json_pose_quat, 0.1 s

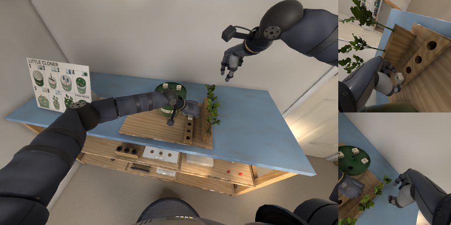R 547 -269 306, 0 0 -100, 100 -1 0, 18, tips 15 23 124, 15 70 125, 6 44 74, -10 40 66, -22 39 60. L 555 -163 51, 43 -15 -89, 27 96 -3, 22, tips 15 -21 124, 16 -72 126, 6 -44 74, -10 -40 66, -21 -39 60. Camera 129 -7 562, 67 -5 -74, -8 -100 0
{"right": {"position": [0.547, -0.269, 0.306], "rotation": [0.001, 0.711, 0.703, -0.001], "gripper": 0.018, "thumb": [0.015, 0.023, 0.124], "index": [0.015, 0.070, 0.125], "middle": [0.006, 0.044, 0.074], "ring": [-0.010, 0.040, 0.066], "little": [-0.022, 0.039, 0.060]}, "left": {"position": [0.555, -0.163, 0.051], "rotation": [0.228, 0.131, 0.964, -0.044], "gripper": 0.022, "thumb": [0.015, -0.021, 0.124], "index": [0.016, -0.072, 0.126], "middle": [0.006, -0.044, 0.074], "ring": [-0.010, -0.040, 0.066], "little": [-0.021, -0.039, 0.060]}}

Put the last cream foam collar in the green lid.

{"right": {"thumb": [0.015, 0.024, 0.124], "index": [0.015, 0.069, 0.125], "little": [-0.022, 0.040, 0.059]}, "left": {"position": [0.556, -0.163, 0.047], "rotation": [0.230, 0.131, 0.963, -0.045], "middle": [0.006, -0.044, 0.073]}}
